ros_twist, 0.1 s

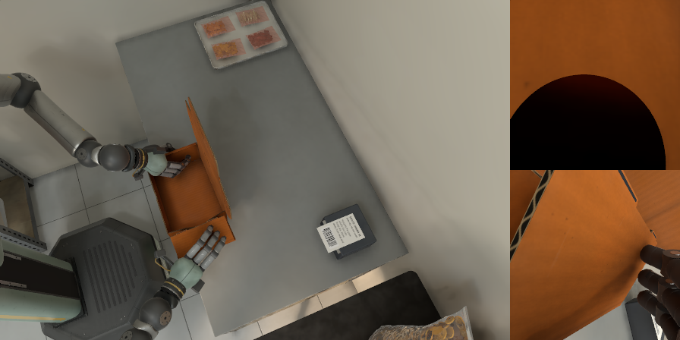R 515 -172 854, 76 58 -29, 44 -14 89, 78, tips 0 -50 144, 23 47 146, 0 46 147, -23 47 146. L 524 109 795, 70 0 -72, -1 100 -2, 4, tips 0 20 144, 23 -3 145, 0 -1 145, -23 1 144. Base. Camera 546 -430 1929, 14 35 -93, 92 -39 0

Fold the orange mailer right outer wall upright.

right_twist: {linear: {x: -0.047, y: -0.054, z: -0.024}, angular: {x: 0.51, y: 0.14, z: -0.49}}
right_gripper: {position: 0.074}
right_thumb: {thumb_x: 0.000, thumb_y: 0.000, thumb_z: 0.000}
right_index: {index_x: 0.000, index_y: 0.000, index_z: 0.000}
right_middle: {middle_x: 0.000, middle_y: 0.000, middle_z: 0.000}
right_ring: {ring_x: 0.000, ring_y: 0.000, ring_z: 0.000}
left_twist: {linear: {x: 0.000, y: 0.000, z: 0.000}, angular: {x: 0.00, y: 0.00, z: 0.00}}
left_gripper: {position: 0.000}
left_thumb: {thumb_x: 0.000, thumb_y: 0.000, thumb_z: 0.000}
left_index: {index_x: 0.000, index_y: 0.000, index_z: 0.000}
left_middle: {middle_x: 0.000, middle_y: 0.000, middle_z: 0.000}
left_ring: {ring_x: 0.000, ring_y: 0.000, ring_z: 0.000}
cmd_vel: {linear: {x: 0.000, y: 0.000}, angular: {z: 0.00}}
